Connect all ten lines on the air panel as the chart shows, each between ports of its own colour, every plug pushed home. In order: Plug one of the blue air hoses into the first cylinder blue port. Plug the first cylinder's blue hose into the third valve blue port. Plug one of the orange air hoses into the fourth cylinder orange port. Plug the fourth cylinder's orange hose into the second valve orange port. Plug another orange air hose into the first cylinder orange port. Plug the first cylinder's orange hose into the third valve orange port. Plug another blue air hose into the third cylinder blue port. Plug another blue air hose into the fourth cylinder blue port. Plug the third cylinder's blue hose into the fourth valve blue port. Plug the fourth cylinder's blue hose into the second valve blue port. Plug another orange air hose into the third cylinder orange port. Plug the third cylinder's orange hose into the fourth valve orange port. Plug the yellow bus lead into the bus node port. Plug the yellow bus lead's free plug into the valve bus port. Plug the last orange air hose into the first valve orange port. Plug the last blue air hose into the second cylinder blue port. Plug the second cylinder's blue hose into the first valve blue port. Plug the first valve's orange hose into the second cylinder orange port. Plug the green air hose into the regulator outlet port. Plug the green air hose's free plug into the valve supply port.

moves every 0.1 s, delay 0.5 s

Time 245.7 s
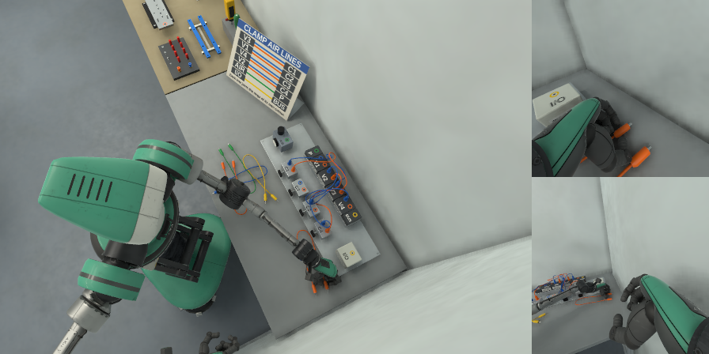C568 R474777237526571566597481483013t517527607i517567608m506543574r490541566l478539560e354761205 L564859279500587450400500500013t517473606i517433608m507456574r490460566l479461559e473813358

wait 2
L500500501t500499500i500501500
Lt500495500i500505500
hold
Li500505500
Lt500498500i500505500
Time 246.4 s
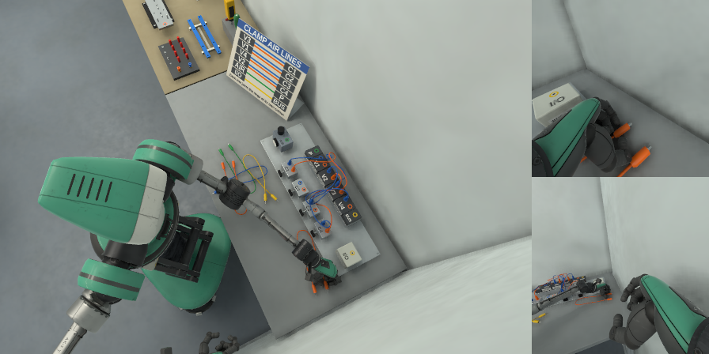C568 R473777237526571566597481483013t517527607i517567608m506543574r490541566l478539560e354761205 L564859279500587450400500500013t517473606i517433608m507456574r490460566l479461559e473813358

Li500505500
Lt500498500i500505500
Lt500497500i501505500
Lt500500499i500502499
Lt501492495i502509494m500500498r500500498l500499499
L500501500t502485491i503514490m500500497r500500497l501500497
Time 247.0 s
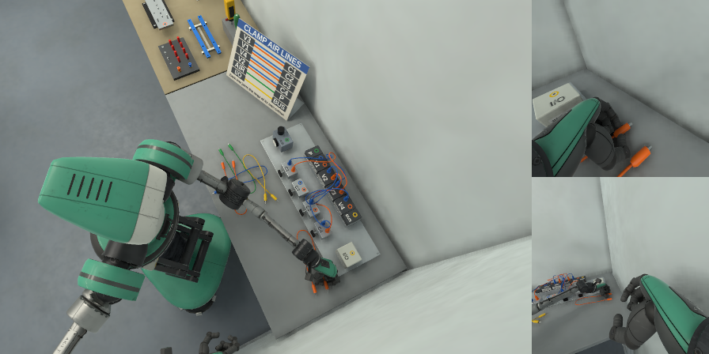C568 R474777237526571566597481483013t517527607i517567608m506543574r490541566l478539560e354761205 L564859279500587450400500500004t517468607i518440608m507456574r490460566l479461559e473814358

Lm500500497r500500497l501500497
Lt502483491i503516490m500500497r500500497l501499497
Lt502484492i503515491m500500497r500500497l501499498
L500501500t502489495i502511494m500500497r500500497l500500498
Lt502488493i502512493m500500497r500500497l500500498
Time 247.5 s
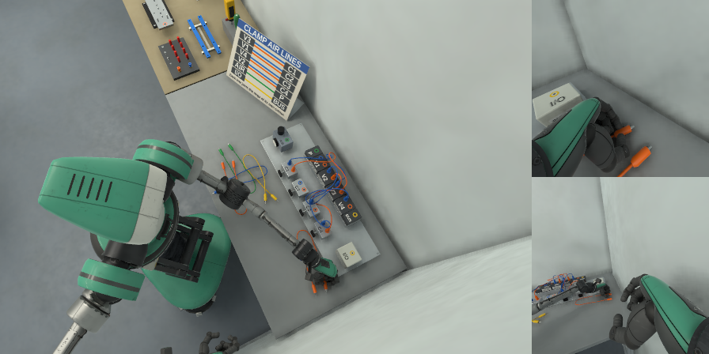C568 R474777237526571566597481483013t517527607i517567608m506543574r490541566l478539560e354761205 L564859279500587450400500500002t517467606i519444608m507456573r490460565l478461559e473814358

Lt502485492i502514491m500500497l500500498
Lt502488493i500512492m500500497r500499497l500499498
Lt502489494i499511493m500500497l500499498
Lt502487493i502513492m500500497r500499498
Lt502484491i503515490m500499498r500499499l500499499
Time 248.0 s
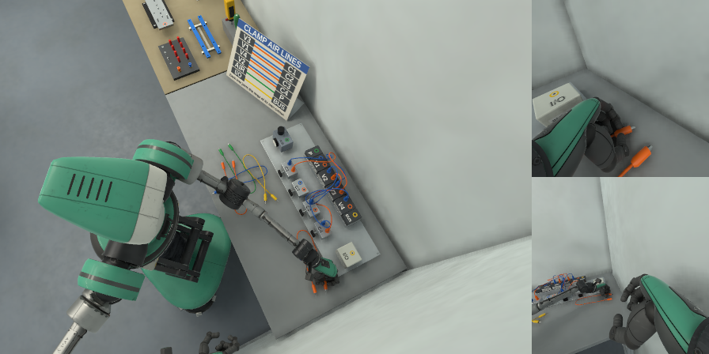C568 R474777237526571566597481483013t517527607i517567608m506543574r490541566l478539560e354761205 L564859279500587450400500500001t517466607i521444608m507456568r490460561l479460554e473813358

L500500500t503482489i504517488
L500498500t503479487i504519486r500499499
L500496500t503478486i504520485r499499499
L500489501501500500500t503482490i504516489m500500499l500499499
L499482502502501500500t502487493i503513492m500499498r500499498
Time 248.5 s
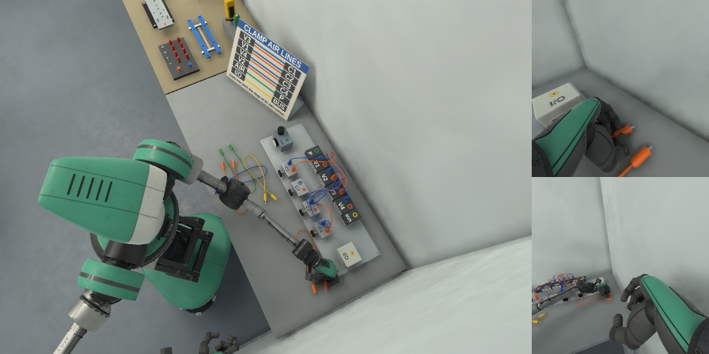C568 R474777237526571566597481483013t517527607i517567608m506543574r490541566l478539560e354761205 L564859279500587450400500500001t517466607i519444609m507456563r490459557l478459551e473813358

L499474507506503500500t502490494i502510493m500499499r500499499
L498469513511506499500t502489494
L497463519517509498500t502487493i503513492m500500501
L496462525522511498500t502484491i503515490
L496460529525512497500t503482489i504516488m500501501
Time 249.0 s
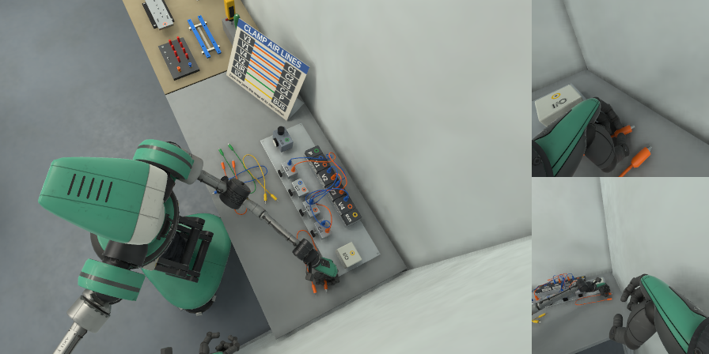C568 R474777237526571566597481483013t517527607i517567608m506543574r490541566l478539560e354761205 L564856279500587451400500500001t517466607i518444609m507455562r490458556l478458551e473813358

L495461530526513496500t502480488i504518487l501501501
L495461531526514494500t503478486i505520485
L494461531526514493500
L494463533526513492500
L493467534526513491500e509484522
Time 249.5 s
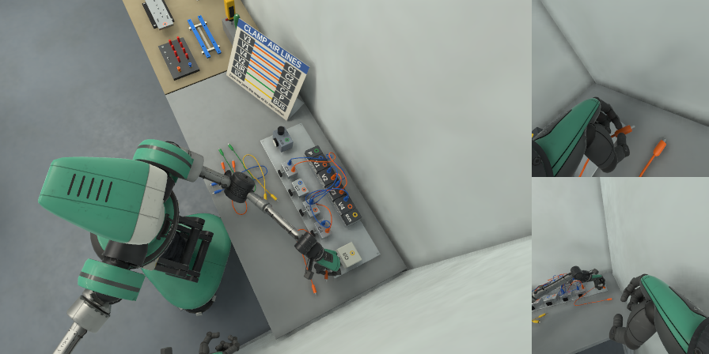C568 R474777237526571566597481483013t517527607i517567608m506543574r490541566l478539560e354761205 L562840290498597476401501514002t518466607i519444609m507454562r490457555l478457550e478809363

L493473538525513490500e506488530
L492480541524513489500
L492488545523513487500
L491497547523513486500
L491507548522513485500
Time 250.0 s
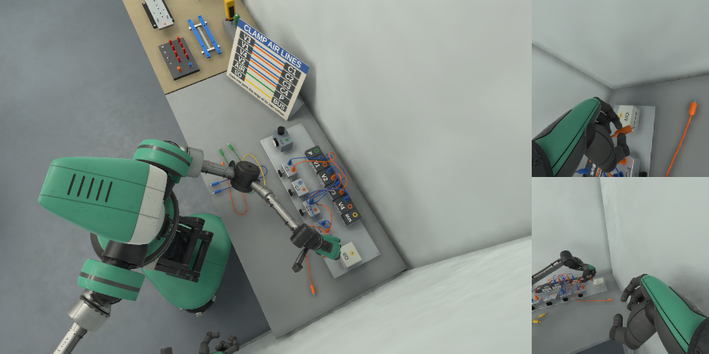C568 R474777237526571566597481483013t517527607i517567608m506543574r490541566l478539560e354761205 L560820308510597521407501537001t518466607i518444608m507455563r490457555l478458551e484800370

L492516546521513485500
L493526541520512485500
L494532536518511485500
L497535529514509487500
L501534523509507490500e483502524
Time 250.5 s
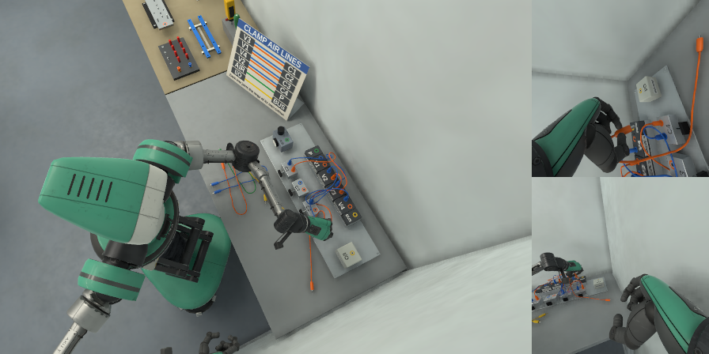C568 R474777237526571566597481483013t517527607i517567608m506543574r490541566l478539560e354761205 L557812331539575553419501558001t518466607i518444608m507455563r490457555l478458551e484797390

L505529517505504494500i505520485
L507524512503502498500t502482489i504516489
L506517507t502487492i503512492m500499499r500499499l500499499
L504510504t501490494i502510494
L502504502
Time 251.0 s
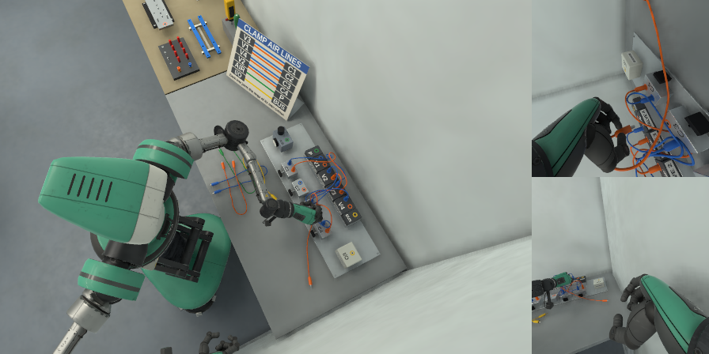C568 R474777237526571566597481483013t517527607i517567608m506543574r490541566l478539560e354761205 L555825351566544561432500573001t518466607i518444608m507455563r490457555l478458551e472801414

Lr500500501l500501500
L500500500
hold
hold
L500501499499500501500
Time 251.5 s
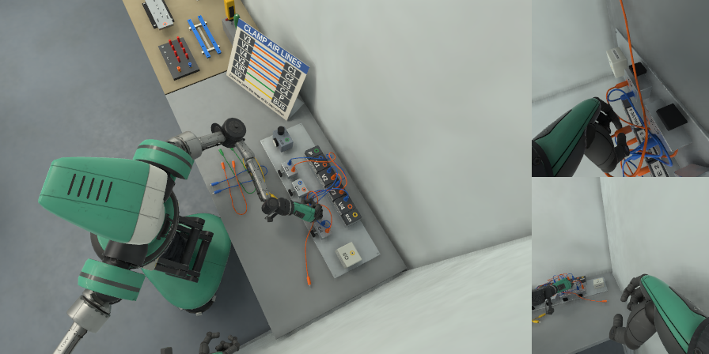C568 R474777237526571566597481483013t517527607i517567608m506543574r490541566l478539560e354761205 L558835355569539561434499575002t518466607i518444609m507454562r490456555l478457550e469802418

L500503499499500502500
L500504499499500504500
L499504499500500504500
L499504499500500504500
L500505500499500504500
L500504500499500504500
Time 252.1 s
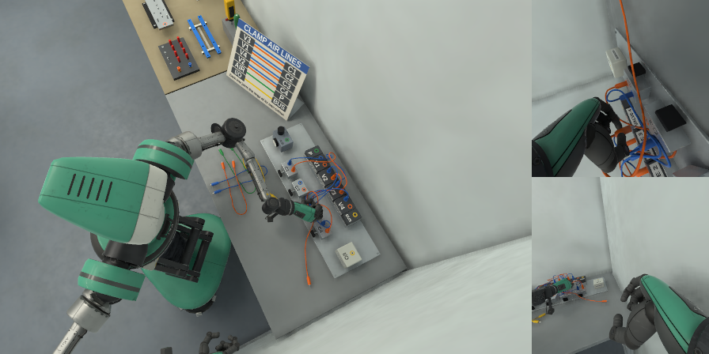C568 R474777237526571566597481483013t517527607i517567608m506543574r490541566l478539560e354761205 L558835355569540561434499575002t518466607i518444609m507454562r490456556l478458550e469802418

L500505500
L500505500500500501500
L500505500
L500504499
L500504499
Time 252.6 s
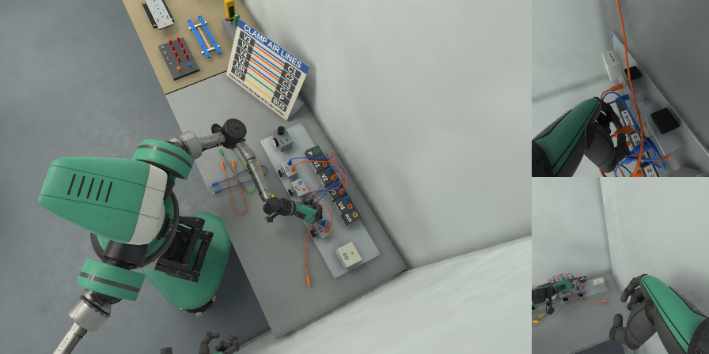C568 R474777237526571566597481483013t517527607i517567608m506543574r490541566l478539560e354761205 L558838355566545560434495575002t518466607i518444609m507454562r490456556l478458550e469802417

L500505500
L500505500
L499505500
L499506500t501488494i502512492m500501501l501500501
L499507501t502486492i503514490
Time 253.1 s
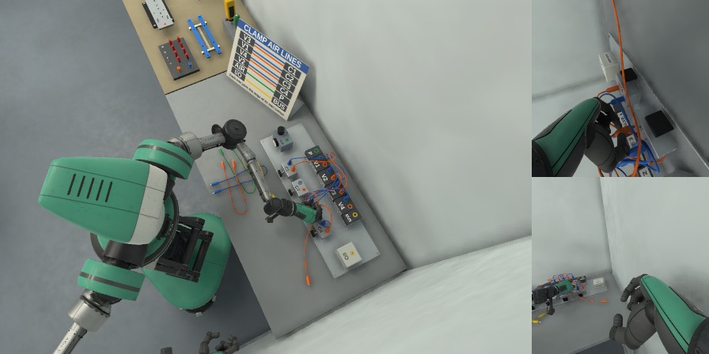C568 R474777237526571566597481483013t517527607i517567608m506543574r490541566l478539560e354761205 L558841355565547560434494575002t518466607i518444609m507454562r490456556l478458550e469803417

L499509501500500501500t502484491i502516488
L499509502t504481489i500519487
L500509502t505479487i503521485
L500509501t505478486i505522483
L500511501i505522483
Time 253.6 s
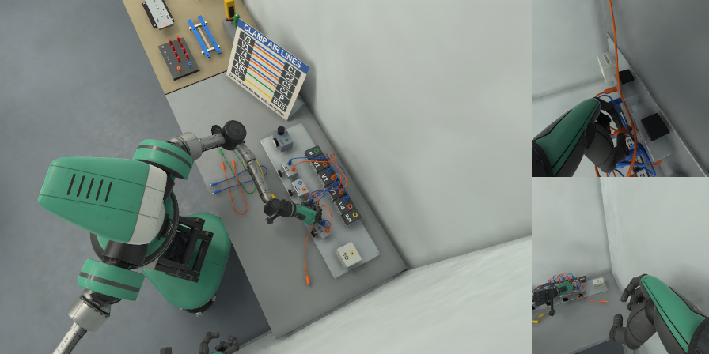C568 R473777237526571566597481483013t517527607i517567608m506543574r490541566l478539560e354761205 L558842354565546560435495575001t517466606i523443609m507455562r490456556l478458551e469804416

L500512501
L499513501t506479487
L500514501
L501501500500500501500
L500500500
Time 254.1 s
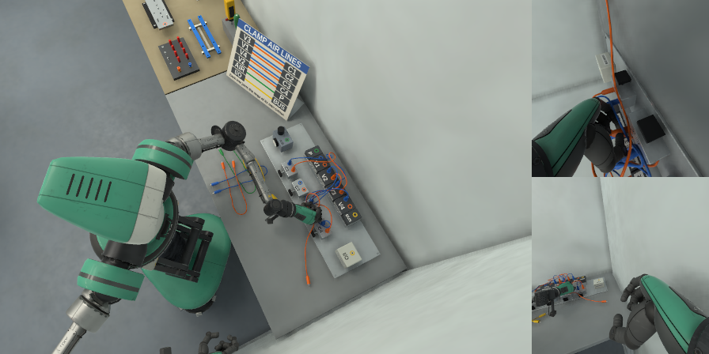C568 R473777237526571566597481483013t517527607i517567608m506543574r490541566l478539560e354761205 L558844355565546560434495575001t514465606i518443609m507455563r490456556l478458551e469804416

hold
hold
hold
hold
L499502500t506479488i505521485
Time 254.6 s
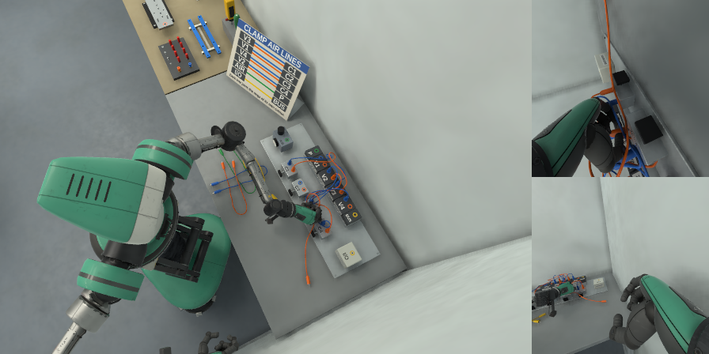C568 R473777237526571566597481483013t517527607i517567608m506543574r490541566l478539560e354761205 L558844355565547560434495575000t514465606i519443609m507455563r490456556l478458551e469805416

Lt505484491i504517488r500500499
L499502501500500499500t504488494i503514491
L499502501499500498500t504490495i503512493
L498502502499500497500t504492496i502510494
L498502502499500496500t504493497i502509495
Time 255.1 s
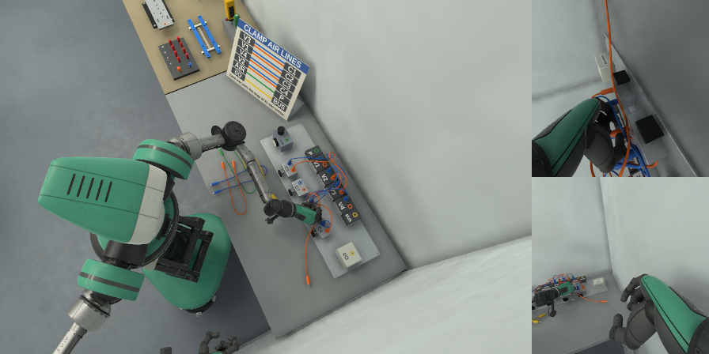C568 R473777237526571566597481483013t517527607i517567608m506543574r490541566l478539560e354761205 L558844355565547560434495575000t515465606i519444609m507455563r490456556l478458551e469805416

L498502502i502508495
Lt502494498i501508496
Li501507496
Lt502495498r500501501
Lt502493497i502509495m500500502l500500501
